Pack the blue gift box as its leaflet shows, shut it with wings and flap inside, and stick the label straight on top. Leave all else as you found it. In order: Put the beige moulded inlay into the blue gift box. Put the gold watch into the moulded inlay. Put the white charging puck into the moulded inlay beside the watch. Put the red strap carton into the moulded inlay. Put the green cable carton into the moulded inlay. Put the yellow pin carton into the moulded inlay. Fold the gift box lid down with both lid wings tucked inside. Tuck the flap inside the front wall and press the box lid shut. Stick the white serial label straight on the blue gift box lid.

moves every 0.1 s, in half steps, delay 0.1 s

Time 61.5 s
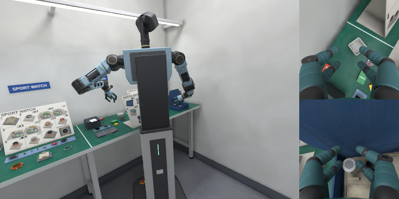C514 R562611642435556551574535557027t519478631i519522631m481522631r481478631e577550547 L398578593513584553594508466039t519528631i519472631m481473631r481527631e377526488

R498534502
R500526500
R500516498
Rr500503499
hold
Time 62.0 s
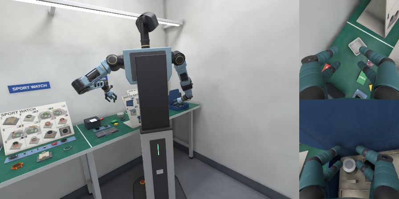C514 R562618642435555552575534557027t519478631i519522631m481522631r481478631e575548551 L398578593513584553594508466039t519528631i519472631m481473631r481527631e377526488

hold
Rt500495500i500505500m500502500r500498499
Rm500503500r500497499
Rm500504500r500496500
hold
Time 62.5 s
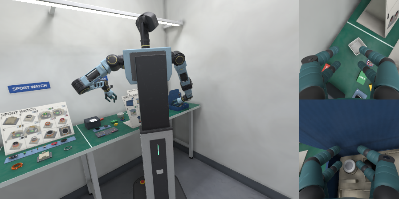C514 R562618642435556552575534557036t519474631i519526631m481524631r481476630e575548551 L398578593513584553594508466039t519528631i519472631m481473631r481527631e377526488

hold
hold
R502478498t500494500i500506500m500507500r500493501 L477520498489508506500
R503452495 L453542496479516510500
R506424489502496498500 L430560496470522513500
R506412473503492495500r500497500 L424566493466524516500
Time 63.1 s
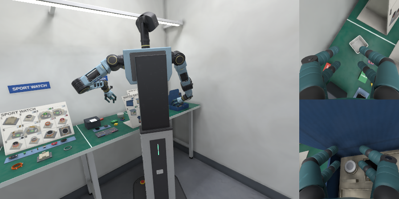C514 R562612642436556552575534557047t519468631i519531631m481531631r481469631e577550547 L392583593512588545591508459039t519528631i519472631m481473631r481527631e375525493

R488428443505488493500 L422566493466524516500
R467452414507484491500 L422566493466524516500
R447478393507482491500 L424564495466522516500
R438494383507482491500 L424564495467524518500
R433502381507482493500 L426566494467524518500
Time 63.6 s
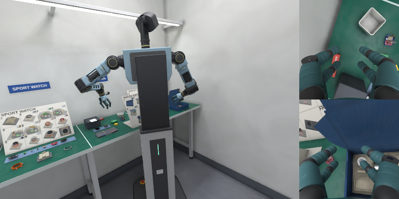C514 R557603629435559548572527564048t519468631i519532631m481532631r481468631e581553526 L378596592509597523583506444039t519528631i519472631m481473631r481527631e376528505

R434506387507484493500 L426566496467524518500
R454504419 L426566496467524518500
R474502452 L430562496468522517500
R491500481500496502500 L451544496476518514500
L475522498488510510500
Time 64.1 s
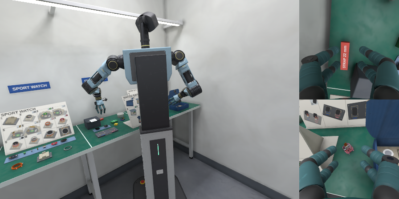C514 R547603612434560545568521570048t519468631i519532631m481532631r481468631e580553512 L361610591499600498571500429039t519528631i519472631m481473631r481527631e382532522

hold
hold
R501498496
hold
L502518498
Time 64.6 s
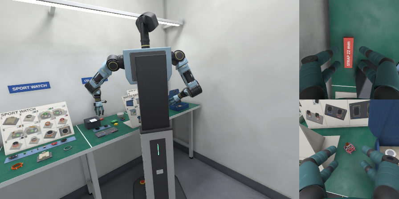C514 R547603611434560545567522571048t519468631i519532631m481532631r481468631e580553512 L360611591496600497570500428039t519528631i519472631m481473631r481527631e383532523

L502548498
L501566496
L504560497
L502546498500500502500
L502536498
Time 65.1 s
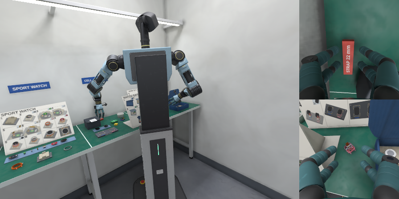C514 R547603612434560545567522571048t519468631i519532631m481532631r481468631e580553512 L360621591497600496570500428039t519528631i519472631m481473631r481527631e387536527

L502528498
hold
hold
hold
hold
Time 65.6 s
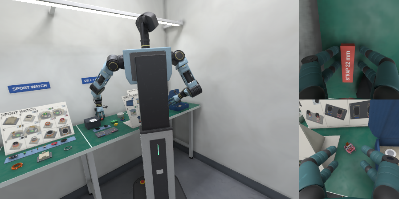C514 R547603612434560545567522571048t519468631i519532631m481532631r481468631e580553512 L360625591496600496570500428039t519528631i519472631m481473631r481527631e389536529

Lt500495500i500505500m500505500r500495500
hold
Lt500495500m500505500r500495500
Lt500495500i500504500m500505500r500495500
Lt500497499i500504499m500505499r500495499
Lt500490497i500515496m500516495r500485495
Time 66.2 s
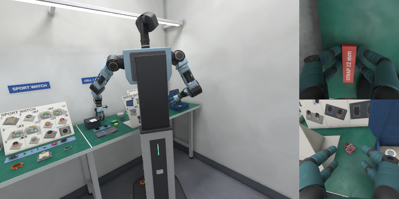C514 R547603612434560545567522571048t519468631i519532631m481532631r481468631e580553512 L360625591496600496570500428027t519521631i519478631m481478631r481521631e389536529

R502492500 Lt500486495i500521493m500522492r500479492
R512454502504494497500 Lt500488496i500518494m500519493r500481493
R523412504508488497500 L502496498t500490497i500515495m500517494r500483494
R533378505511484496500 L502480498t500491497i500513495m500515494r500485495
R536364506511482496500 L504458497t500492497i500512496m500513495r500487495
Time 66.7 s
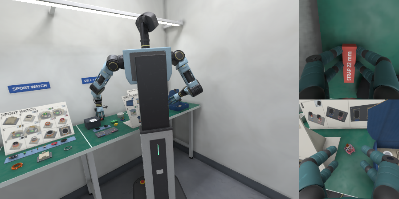C514 R549595612433560544565519573048t519468631i519532631m481532631r481467631e585551512 L360625591496600496570500428022t519519630i519481630m481481631r481519630e389536529

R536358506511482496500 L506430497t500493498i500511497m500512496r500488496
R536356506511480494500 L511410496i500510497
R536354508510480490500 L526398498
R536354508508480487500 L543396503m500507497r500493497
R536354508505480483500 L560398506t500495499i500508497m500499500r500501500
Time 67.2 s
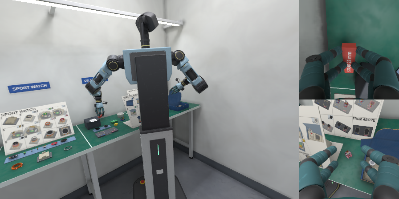C514 R557564614431561539555509583048t519468631i519532631m481533631r481467631e596544517 L364608591495600497570501428023t519519630i519480631m481491627r481509627e382532520

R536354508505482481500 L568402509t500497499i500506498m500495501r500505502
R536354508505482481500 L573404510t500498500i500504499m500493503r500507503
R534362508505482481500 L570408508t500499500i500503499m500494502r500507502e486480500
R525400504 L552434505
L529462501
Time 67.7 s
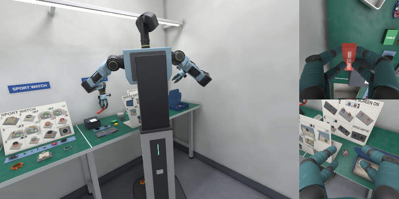C514 R564537616436569532545500589048t519468631i519532631m481533631r481467631e606532529 L377590592495600497569501428025t519521631i519480631m481485629r481516629e378528518

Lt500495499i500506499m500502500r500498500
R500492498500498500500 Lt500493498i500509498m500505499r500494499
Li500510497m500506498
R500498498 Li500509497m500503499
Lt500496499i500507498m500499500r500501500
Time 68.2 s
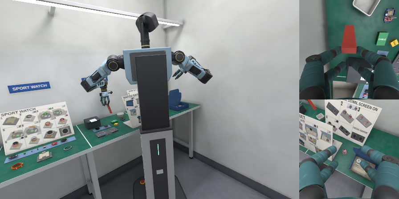C514 R564534616436570531544500590048t519468631i519532631m481533631r481467631e607531531 L378588593496600496570500428024t519519631i519480631m481489628r481512629e378528518

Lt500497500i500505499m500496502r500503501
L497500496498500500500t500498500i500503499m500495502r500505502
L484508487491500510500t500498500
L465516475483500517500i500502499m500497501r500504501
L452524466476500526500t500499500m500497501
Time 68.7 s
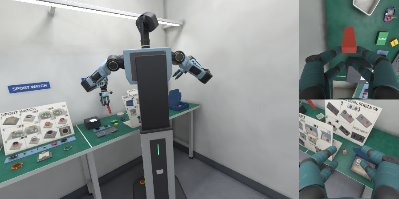C514 R565534616436570531544500590048t519468631i519532631m481533631r481467631e607531531 L376589591492599493570500428025t519520631i519479631m481485630r481516630e378528519

L445526463472500529500i500502500
L445528461470500529500
L445528461470500529500r500501500
L442528459469500532500
L445526463470500529500
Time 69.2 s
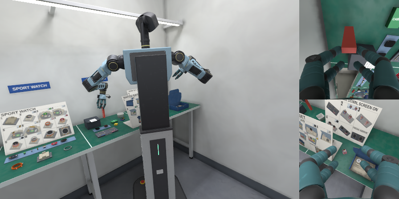C514 R565534616436570531544500590048t519468631i519532631m481533631r481467631e607531531 L365594584475594475570500428026t519520632i519479631m481483631r481518630e380529523

L461518472479500522500m500499500
hold
hold
hold
L499500496
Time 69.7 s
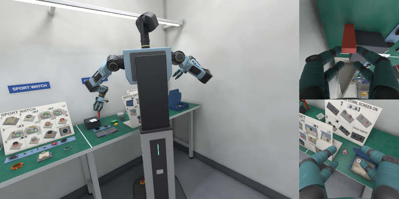C514 R565534616436570531544500590048t519468631i519532631m481533631r481467631e607531531 L359597580464587465570500428026t519520632i519479631m481482631r481518630e381530525

Li500502499
hold
L502500500
L509508507
L519516519
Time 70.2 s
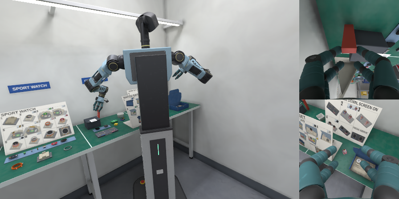C514 R565534616436570531544500590048t519468631i519532631m481533631r481467631e607531531 L359597580464587465570500428026t519520632i519479631m481482631r481518630e382530525

L534522531504500497500
L544522543507500495500
L551526548509500492500
L553534550510500490500
L551542548510500490500
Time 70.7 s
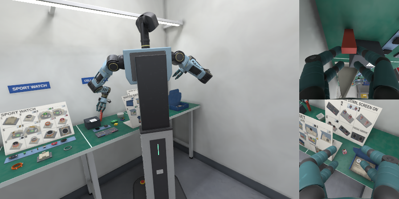C514 R565534616436570531544500590048t519468631i519532631m481533631r481467631e607531531 L368603589468589468570500428026t519520632i519479631m481482631r481518630e388533532

L546550545512500490500
L539556538512500490500
L534562533512502490500
L526564524510502490500
L519564517510500490500
